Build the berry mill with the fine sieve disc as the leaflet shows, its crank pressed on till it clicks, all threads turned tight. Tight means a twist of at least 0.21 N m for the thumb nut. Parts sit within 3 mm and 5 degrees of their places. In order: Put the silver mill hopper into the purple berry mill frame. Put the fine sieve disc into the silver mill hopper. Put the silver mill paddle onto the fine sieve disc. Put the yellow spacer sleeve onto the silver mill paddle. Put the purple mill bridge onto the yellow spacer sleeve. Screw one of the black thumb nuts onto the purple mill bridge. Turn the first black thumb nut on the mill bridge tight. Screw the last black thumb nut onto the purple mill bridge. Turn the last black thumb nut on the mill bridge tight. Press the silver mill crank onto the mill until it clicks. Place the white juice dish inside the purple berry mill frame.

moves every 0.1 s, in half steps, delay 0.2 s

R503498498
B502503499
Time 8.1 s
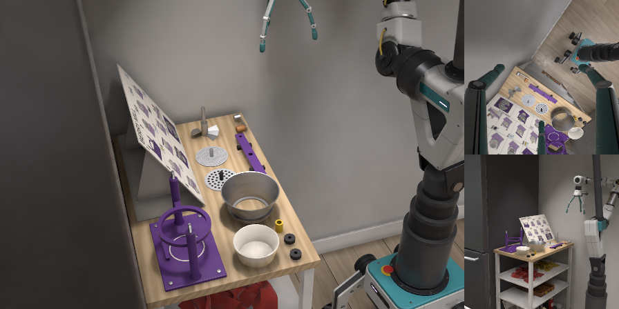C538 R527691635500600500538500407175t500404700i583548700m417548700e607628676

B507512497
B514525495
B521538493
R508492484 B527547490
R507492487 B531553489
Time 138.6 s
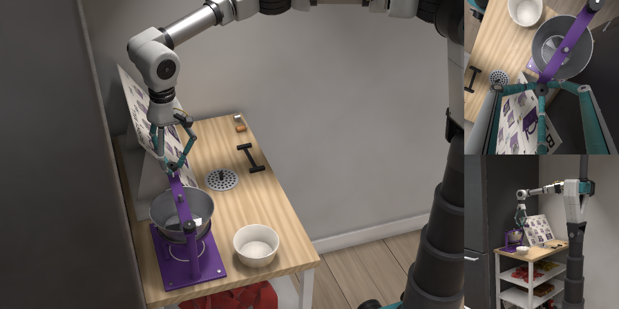C538 R452725529500600500404500470023t500483699i516509699m485509699e520636587

R504508499
R504508499
R504510499
R504510499
R503510498
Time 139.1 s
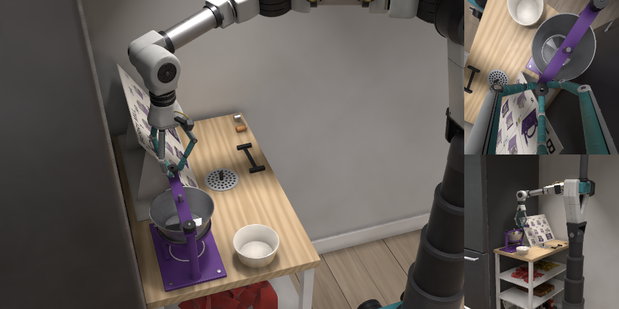C538 R452727529500600500404500470023t500483699i516509699m485509699e520637586

R503508498
R504508499
R504496499
hold
hold
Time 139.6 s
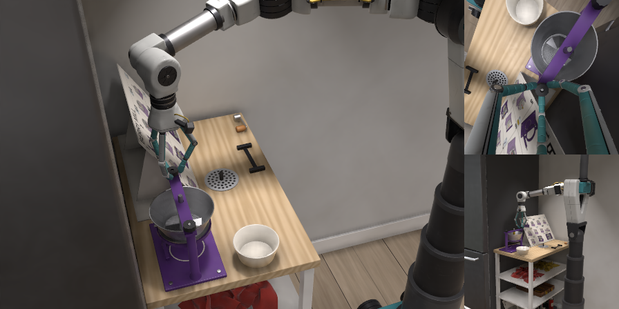C538 R452729529500600500404500470023t500483698i516509699m485509698e519638586

hold
hold
hold
R504498499500546500500t500510497i486491495m515491494
R503498498500590500500t500512497i484490494m517489494
R503498498500626500500t500512496i483490493m517488493
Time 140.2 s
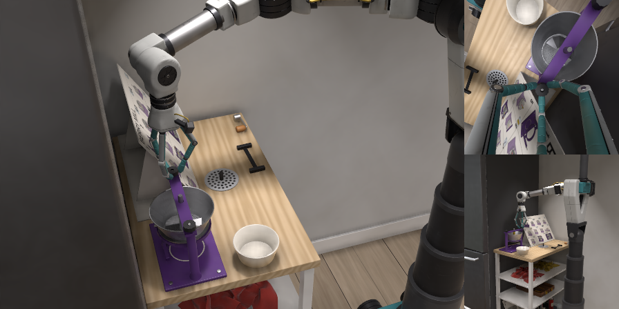C538 R452728529500600500402500482023t500483698i517509699m485510698e520638586

R503498498500636500500i482491493
R503498498500638500500
R502498499500638500500
R502498499500638500500
R502498499501640502500e501494494
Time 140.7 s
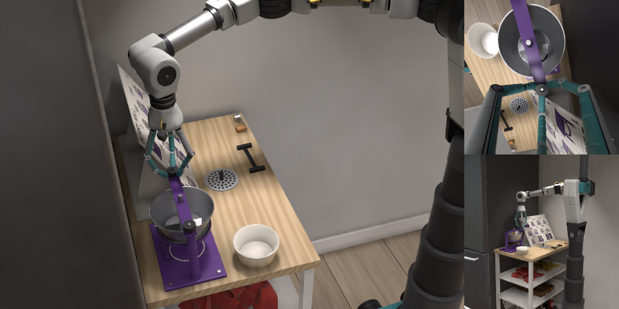C538 R452728529500600500424500565023t500483698i517508698m485509698e519638586

R503496500501640502500i482493494
R503496500501640502500
R503498500498638501500
R503498500498638501500
R503496500500638500500
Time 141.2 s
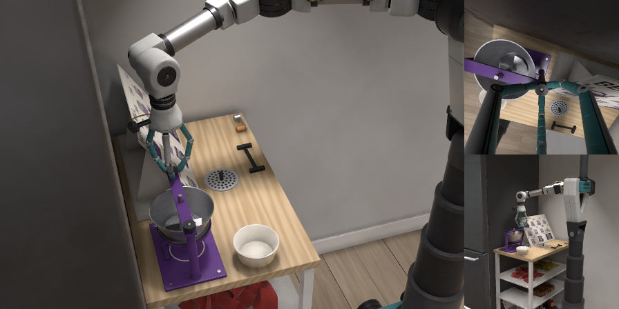C538 R452728529500600500516500599023t500483698i516509698m485509698e519636585

R503496500500640500500
R504496499500640500500
R504496499500640500500e500492497
R504496499500638500500
R504496499500638500500
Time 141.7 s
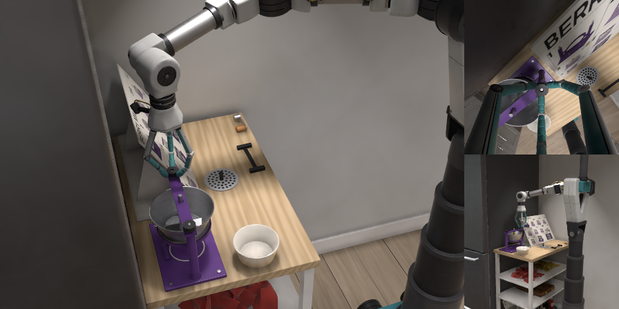C538 R452728529500600500593500538023t500482698i516509698m485509698e519636586

R504496499500638500500i484492494
R504496499500638500500
R504496499500638500500
R504496499500640500500
R504496499500640500500
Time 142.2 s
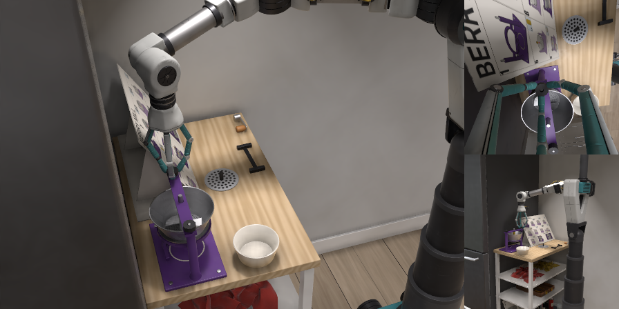C538 R452728529500600500581500442023t500482698i516509698m485509698e519634585

R504496499500640500500
R504496499500638500500
R504496499500638500500
R504496499500638500500e499494493
R504496499500632500500
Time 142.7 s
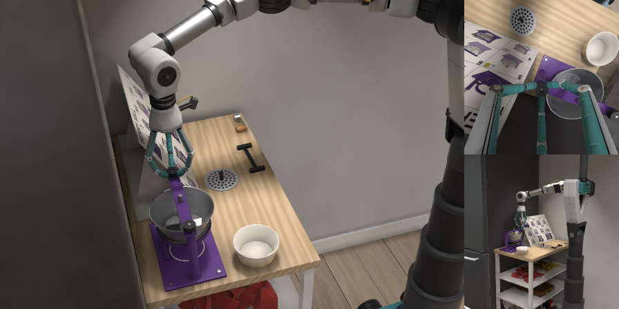C538 R452729529500600500493500400023t500483698i516509698m485509698e519634585

R504496499500594500500
hold
R504496499500516500500
hold
hold
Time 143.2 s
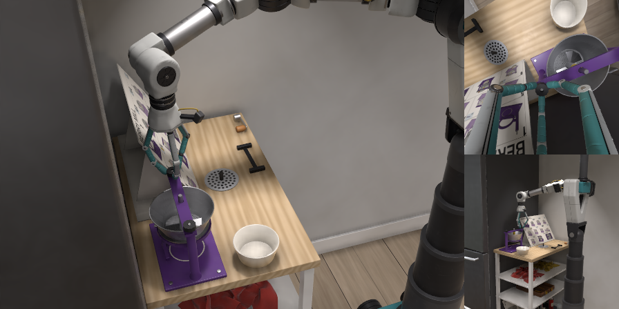C538 R452729529500600500436500423023t500483698i516509698m485509698e519632584

hold
Rt500506498i491495497m509494497
Rt500499500i500500501m500500501
Ri501500500m499500500
R504496499500490500500t500499500i501501500m499501500
R504498499502450503500t500498500i501501499m499501499
R504498499504404505500t500497500i502501500m498501500
R506498498506370508500i502501500m498501500
R506496498508356507500t500499500
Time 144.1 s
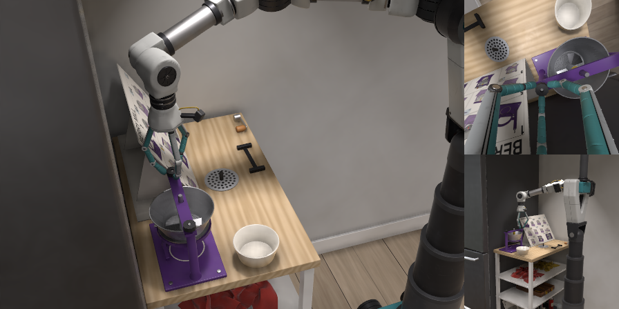C538 R452729529499600501456500410030t500479698i519511699m482511699e519632585

R505496496508352504500t500499500i501501500m498501500
R503496498508350501500t500498500i501501500
R503498498509350498500t500498501i501501501
R503498498509348495500t500498501i501501501m499500501e499506496
R504496499509350495500
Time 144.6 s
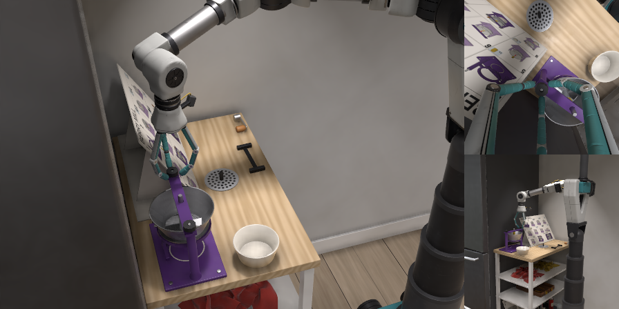C538 R452728529495600502567505426035t500476699i521512699m480512699e520633587

R503496500509350495500
R503496498508350497500
R503498500508348497500
R503498498508348497500
R503496498508350497500
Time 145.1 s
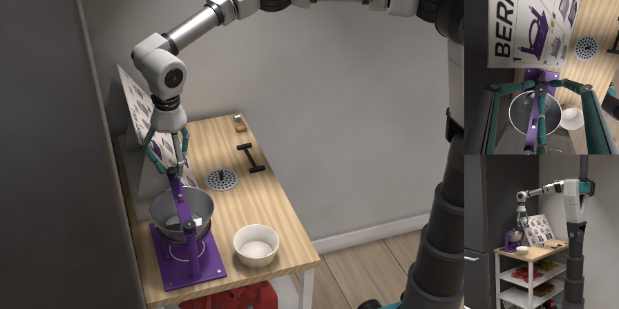C538 R452728529495600503596504527037t500475699i521513700m479512700e520634586

R503498498508350497500
R504498499508350497500e500504500
R503498500508350497500
R503496500508350497500
R503496498508348497500
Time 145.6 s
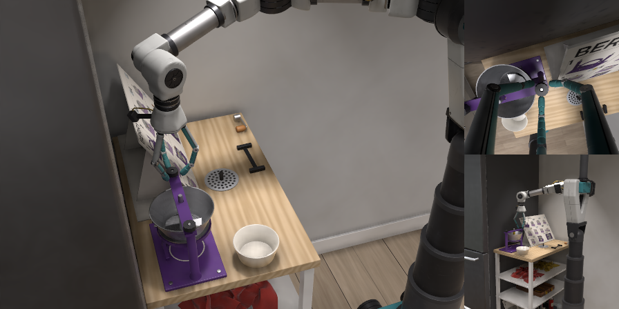C538 R452729529495600503530499596037t500475699i521513700m479512700e520634587

R504496499508348497500
R504498499508350497500
R504498499508350497500
R502496499506350495500
R502496499504350492500e498510491
